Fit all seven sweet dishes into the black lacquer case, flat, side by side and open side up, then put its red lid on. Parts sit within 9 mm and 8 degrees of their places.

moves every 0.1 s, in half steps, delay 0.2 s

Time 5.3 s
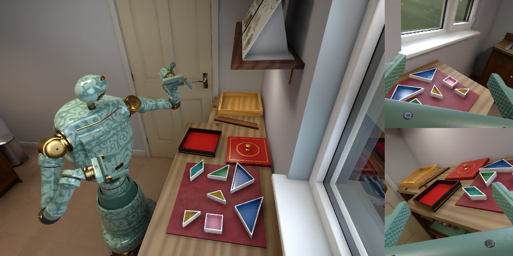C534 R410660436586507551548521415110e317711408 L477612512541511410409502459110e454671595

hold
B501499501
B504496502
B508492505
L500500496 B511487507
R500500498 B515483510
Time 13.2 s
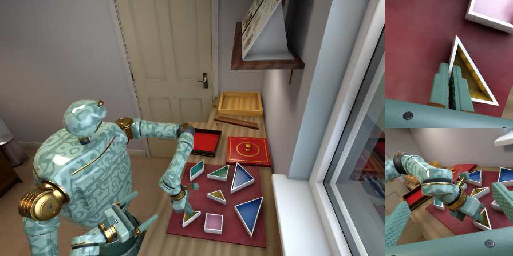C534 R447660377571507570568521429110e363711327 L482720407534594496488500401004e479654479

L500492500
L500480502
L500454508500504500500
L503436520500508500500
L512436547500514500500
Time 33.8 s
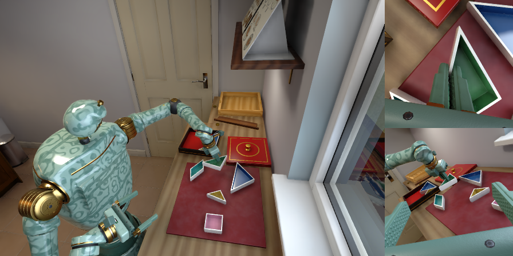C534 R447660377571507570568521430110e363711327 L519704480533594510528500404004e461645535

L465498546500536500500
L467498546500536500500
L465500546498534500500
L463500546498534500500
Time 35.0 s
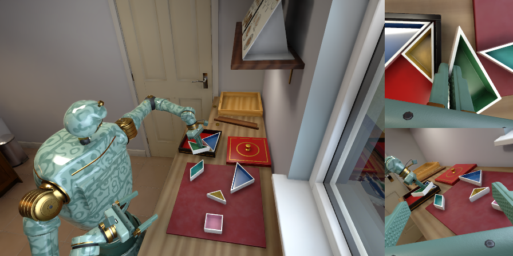C534 R447660377571507570568521429110e363712327 L497705510528594481449498414004e420651561

L463514546500536500500e458500506
L463512546500536500500
L466508544500536500500
L470506538500534502500
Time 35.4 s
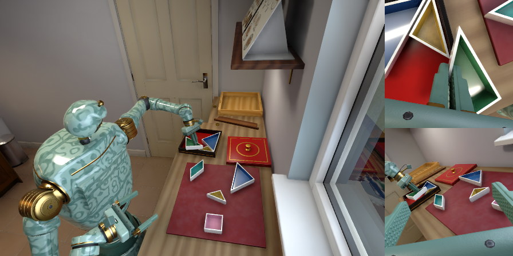C534 R447660377571507570568521429110e363711327 L488708522521594473425497433004e408652563

L479504525500524502500
L487502513500514500500
L494500506502508500500
hold
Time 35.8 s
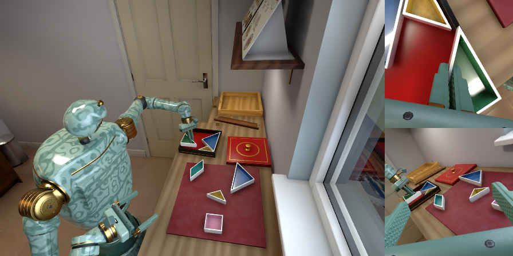C534 R447660377571507570568521429110e363711327 L483709529514594469414496450004e405651563

hold
hold
hold
L500500498
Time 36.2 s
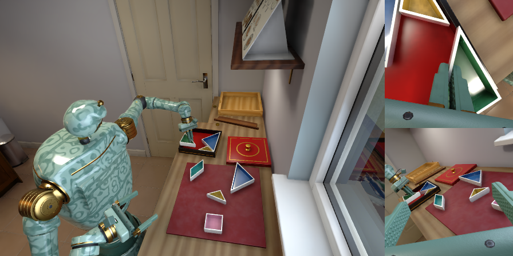C534 R447660377571507570568521429110e363711327 L482709529513594469412496453004e404650563

L500504498500498500500
L498512498
L498520498
L498530498
L500534500e502508500
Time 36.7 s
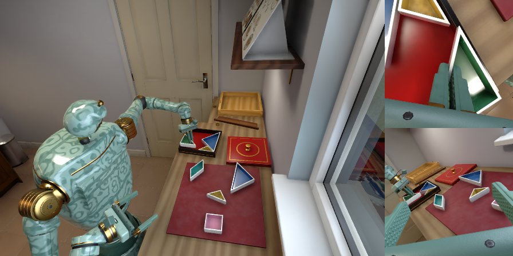C534 R447660377571507570568521429110e363711327 L482712529513594469412496452004e405650563

L500532500e502510500
L500524500
L500514500
L500508500500500500510
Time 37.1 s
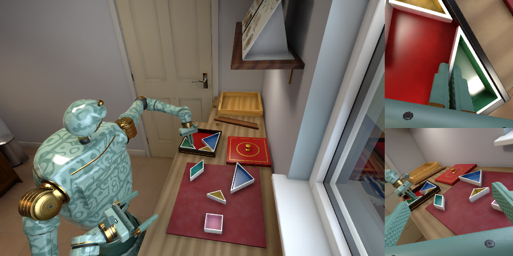C534 R447660377571507570568521429110e363711327 L482718529513594469412496452004e405652563

hold
hold
hold
hold
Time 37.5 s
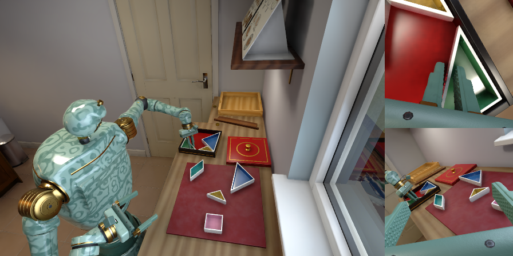C534 R447660377571507570568521429110e362711327 L482720529513594469412496452014e406652563

hold
L500490500
L500480500
L500458494500496500500
L505440482500490500500
L514442455500478500500e512504499
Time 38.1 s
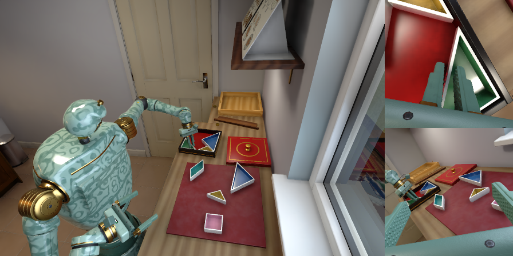C534 R447660377571507570568521429110e362711327 L482718529513594469412496452014e406652563

L524458429500470500503
L531476414500466498500
L533490406500464498500
L531498404500462500500
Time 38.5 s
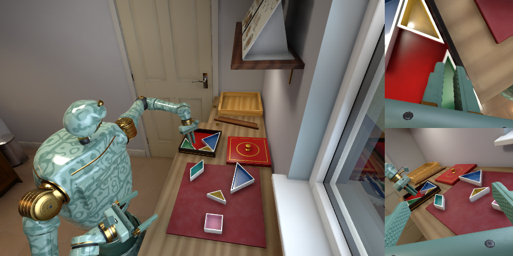C534 R447660377571507570568521429110e363712327 L485707520518594472421497439015e408652563

L531500404500462500500
L533500402498462498500
L533498402498462498500
L531498404500462498500
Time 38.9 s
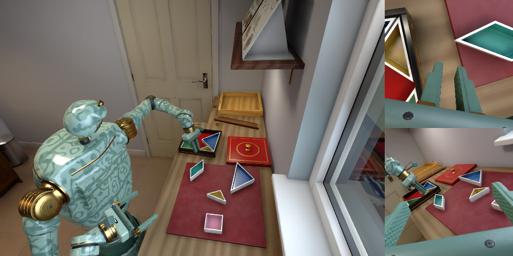C534 R447660377571507570568521429110e363712327 L492706499525594479440498420017e425650560

L531498404500462500500
L531500404500462500500e602484423
L531502404500464500500e597482411
L531502404500464498500e589486401
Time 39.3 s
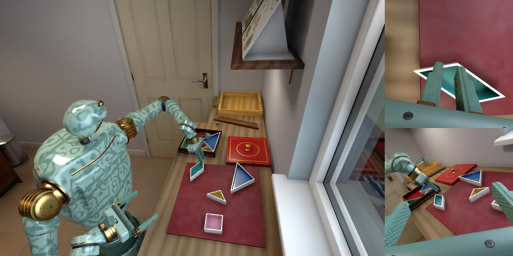C534 R447660377571507570568521429110e363712327 L500706477531594487464499407017e448648548

L531506404500462498500
L531506404500462500500
L529504405502464500500
L525504411502464500500
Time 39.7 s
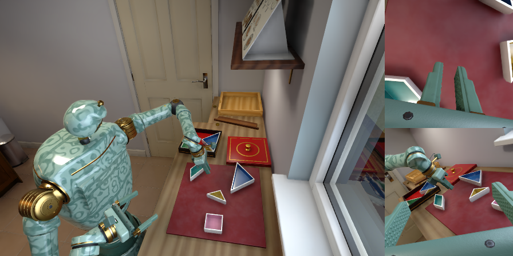C534 R447660377571507570568521429110e363712327 L507707457535594497492500400017e467645527

L522502421500466500500
L515500447500476498500
L507500472500486498500
hold
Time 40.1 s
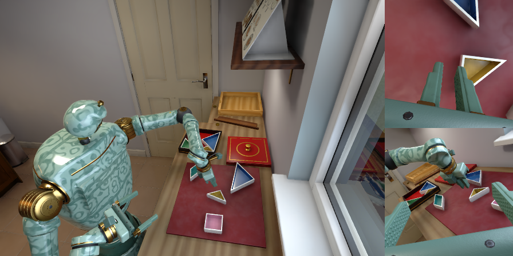C534 R447660377571507570568521429110e363711327 L513708437534594508519501402017e477645503

hold
hold
hold
L500502500
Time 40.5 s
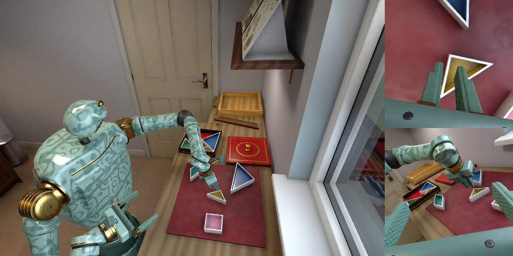C534 R447660377571507570568521429110e363711327 L514708434534594510525501403017e478645498

L500510498
L498524498
L498536500
L500540500
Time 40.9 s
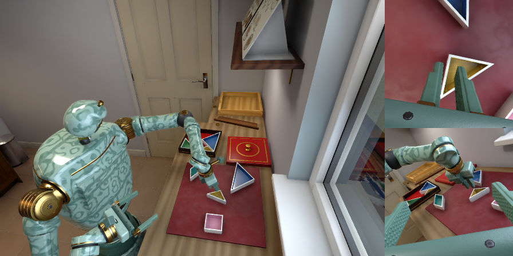C534 R447660377571507570568521429110e363711327 L514710433534594510525501403017e478646498

L500540500
L500528502498498502500
L500514502
L500504500500500500500
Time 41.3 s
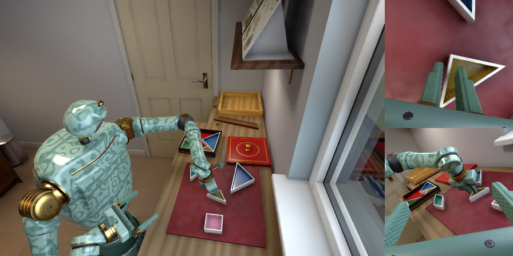C534 R447660377571507570568521429110e363711327 L514719433533594510525501403017e479651497

L498500500
hold
L500498502500500500483
hold
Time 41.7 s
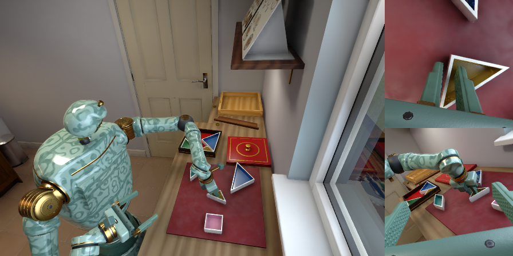C534 R447660377571507570568521429110e363711327 L514720433533594509525501403017e479652497

hold
L498500500
hold
hold
L500492500
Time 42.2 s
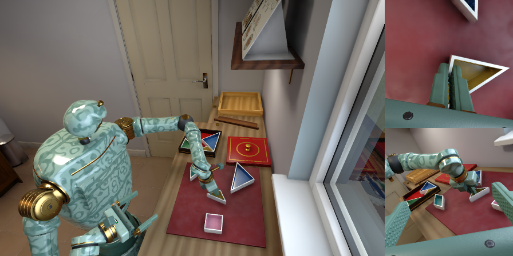C534 R447660377571507570568521429110e363711327 L514720433533594509525500403004e479652497

L498480502
L498456508500504500500
L495436520500510500500
L492434546498520500500
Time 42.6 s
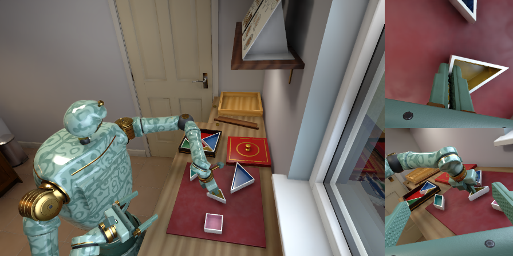C534 R447660377571507570568521429110e363712327 L514717434533594509525501403004e479651497

L488446573498528498500
L485470593498532500500
L485488601500532500500
L482498605500532500500
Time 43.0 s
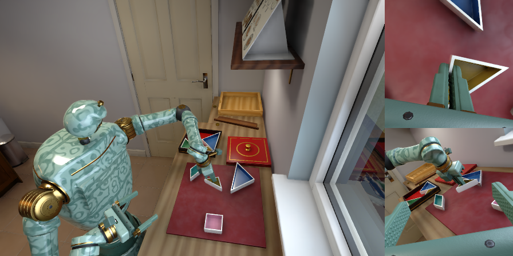C534 R447660377571507570568521430110e363712327 L512705445535594503509500400004e475644511

L482500605500534500500
L482500603500534500500
L482498603498532500500
L482498603498532500500
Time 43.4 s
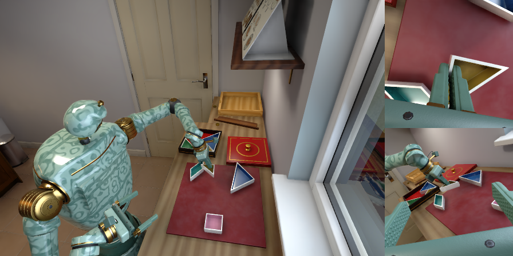C534 R447660377571507570568521430110e363712327 L508704471534594492480499402004e457646540

L482500603500534500500
L480500605500534502500
L480500605500532502500
L482504605500534500500
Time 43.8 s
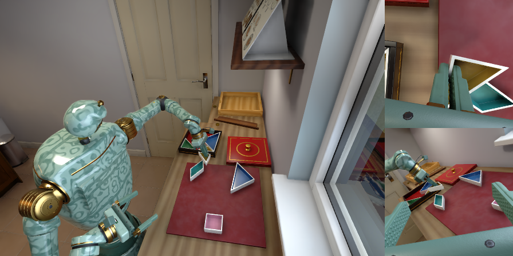C534 R447660377571507570568521430110e363711327 L504704491531594484459498409004e442648552

L482506603500534500500e432512526
L482508603500534500500e443514521
L480512603500534500500e449512513
L480514603500534500500
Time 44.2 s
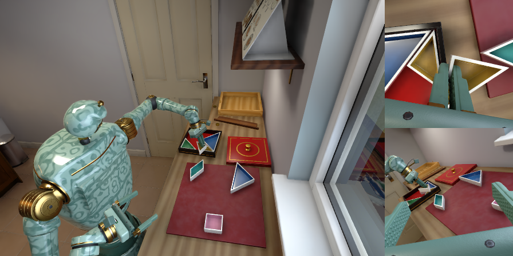C534 R447660377571507570568521430110e363712327 L500705514525594476438497422004e424650560

L480514603502534500500
L483510597502534502500
L483506585502532502500
L489504557500524500500
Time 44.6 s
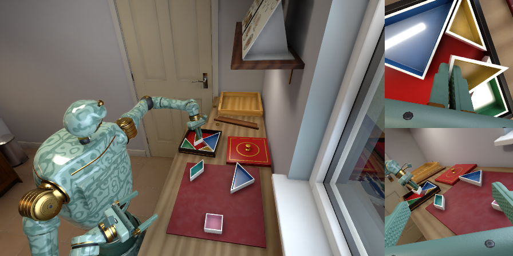C534 R447660377571507570568521429110e363711327 L496708536518594471421496439004e415651562

L494502530500514500500
hold
L500498502
hold
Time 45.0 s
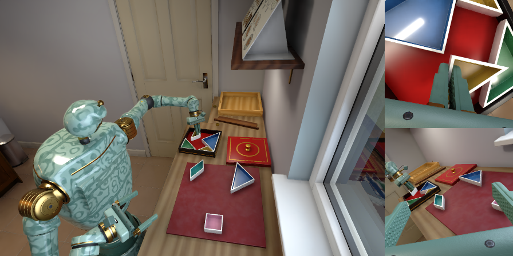C534 R447660377571507570568521429110e363711327 L494709547512594468412495452004e415650562

hold
hold
hold
L500498498
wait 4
L498504500
L498512500
L498522500
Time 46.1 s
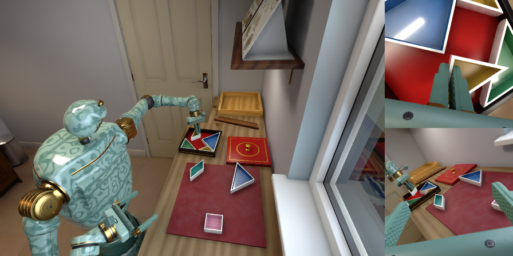C534 R447660377571507570568521429110e363711327 L494709547512594468412495452004e415650562

L500530500e502510500
L500534500
L500532500
L498526500
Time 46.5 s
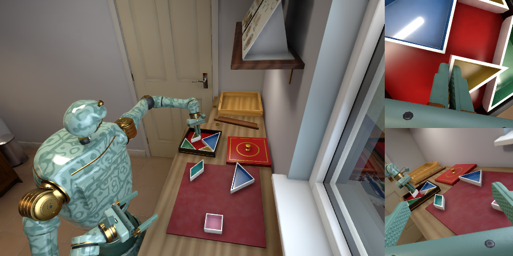C534 R447660377571507570568521429110e363711327 L494714547512594468412495452004e416651562

L498516500
L500508500500500500510
L500502500
hold
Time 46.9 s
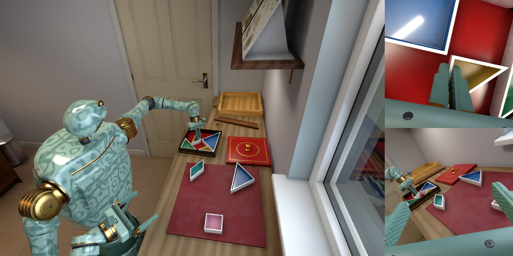C534 R447660377571507570568521429110e363711327 L494720547512594468412495452004e417651562

hold
hold
hold
L498490500
L500480500
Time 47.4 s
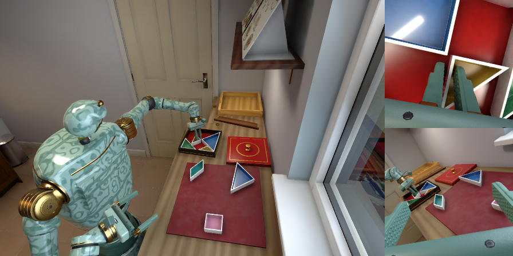C534 R447660377571507570568521429110e363711327 L494720547512594468412495452014e417651562

L502458494500496500500
L507440482500490500500
L518442459500480500500
L529456435498470498503
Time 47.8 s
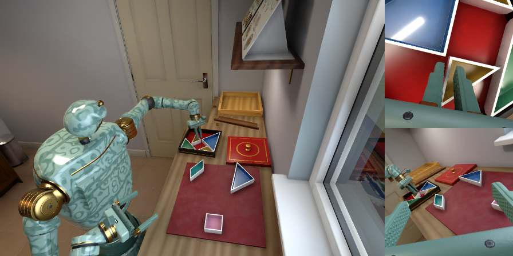C534 R447660377571507570568521429110e363711327 L495714546513594469413495450014e416651562

L538476420498466498500
L543490414498464498500e534504494
L545498410498464498500e545502490
L545498410498464498500e551496483
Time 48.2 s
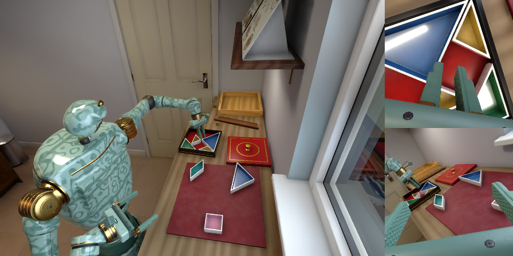C534 R447660377571507570568521429110e363711327 L502706531521594472426496433017e418650561

L543498410498464498500
L541498412498464498500
L541498412500464498500
L543498412500464496500
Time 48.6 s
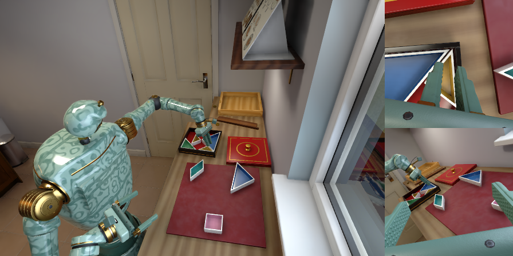C534 R447660377571507570568521429110e363712327 L512706512529593478447497415017e429649558

L543498410500464496500
L541498412500464498500e579486444
L543500412500464498500e577484438
L541500414500464496500e576486428
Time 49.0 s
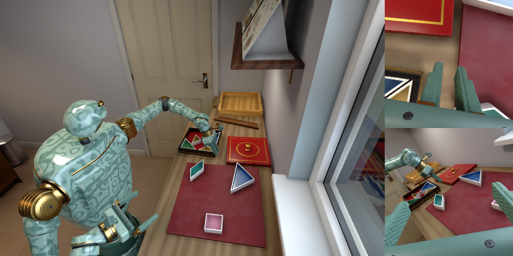C534 R447660377571507570568521429110e363712327 L521706493536593487471498404017e445648550

L541500412500464496500
L541500412500464498500
L541504414500464498500
L541504412500464498500
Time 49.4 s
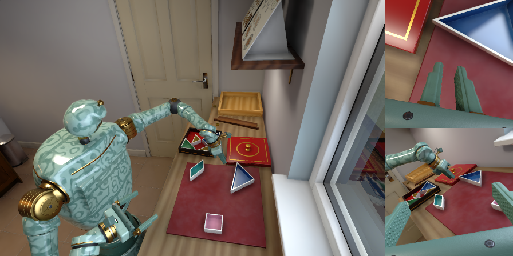C534 R447660377571507570568521429110e363711327 L530706473540592498497499400017e462645534

L539506412502464498500
L539506414502466498500
L536504422502466496500
L532502432502468498500
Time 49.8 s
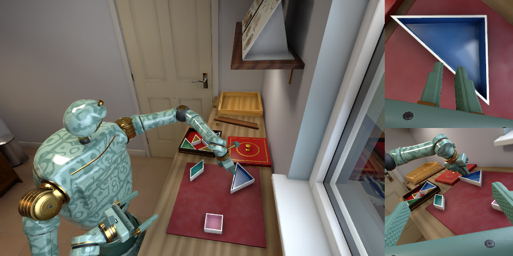C534 R447660377571507570568521429110e363711327 L540708452540591511527500404017e477645504

L521500453502476498500
L509500474500486498500
hold
L500498500
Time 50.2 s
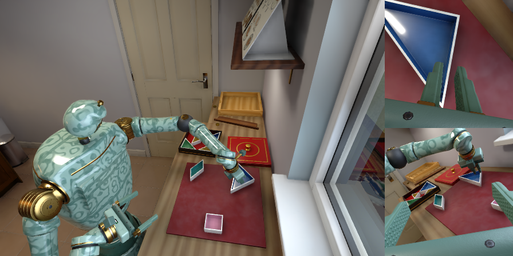C534 R447660377571507570568521429110e363711327 L545708441538590520544501410017e479646488

L500498500500500500500
hold
hold
hold
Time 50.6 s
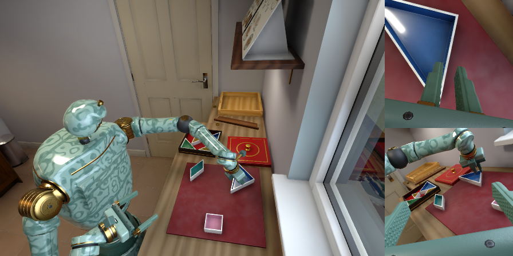C534 R447660377571507570568521429110e363711327 L545708441538590520545501411017e479646486

hold
L500500502
hold
hold
L498498502
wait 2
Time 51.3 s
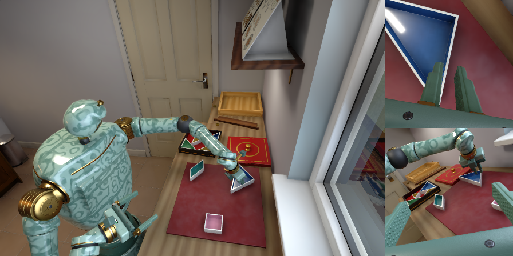C534 R447660377571507570568521429110e363711327 L546708441538590520545501411017e479646486

L500502502
L500508502
L498522500
L498536500
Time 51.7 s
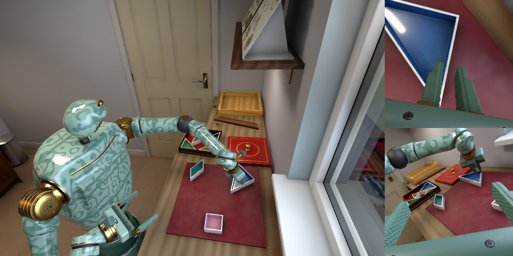C534 R447660377571507570568521429110e363711327 L545709441538590520545501411017e479646486

L500542500
L500540500
L498526500
L498514500
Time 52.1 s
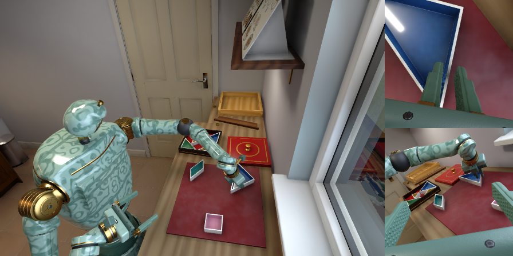C534 R447660377571507570568521429110e363711327 L545716441538590520545501411017e479650486

hold
hold
L500498502500500500483
hold
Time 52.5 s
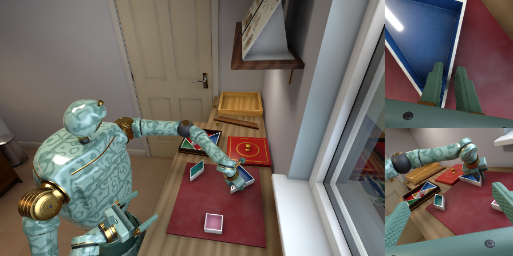C534 R447660377571507570568521429110e363711327 L545719441538590520545501411017e479653485

hold
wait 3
L498490500
L498478500
L496454508500504500500
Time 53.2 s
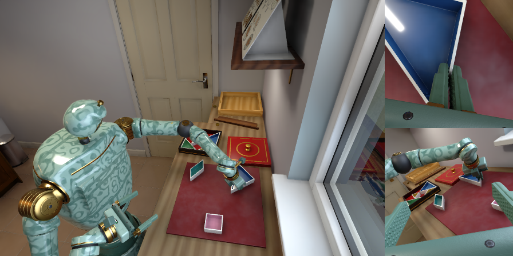C534 R447660377571507570568521429110e363711327 L545719442538590520545501411005e479653485

L491436518500510500500
L480434543500518500500
L468446566502526500500
L461468584502530500500
